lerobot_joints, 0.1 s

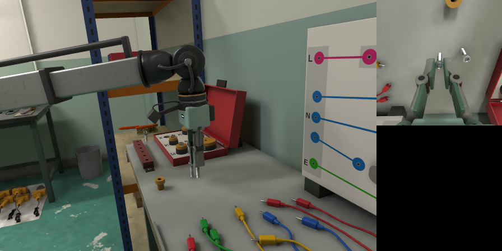R joints 24 95 183 184 0 -95 -23, 804 -329 69, 0 0 -100, 1 100 0, 13. Torso joints 524. Camera 611 -871 310, 30 92 -26, 94 -33 -8
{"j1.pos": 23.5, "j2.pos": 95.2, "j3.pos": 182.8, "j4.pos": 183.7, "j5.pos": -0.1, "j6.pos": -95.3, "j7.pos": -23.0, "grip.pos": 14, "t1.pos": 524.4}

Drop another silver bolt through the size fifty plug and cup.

{"j1.pos": 19.9, "j2.pos": 97.5, "j3.pos": 188.1, "j4.pos": 189.0, "j5.pos": -0.1, "j6.pos": -97.6, "j7.pos": -19.5, "grip.pos": 0, "t1.pos": 524.3}
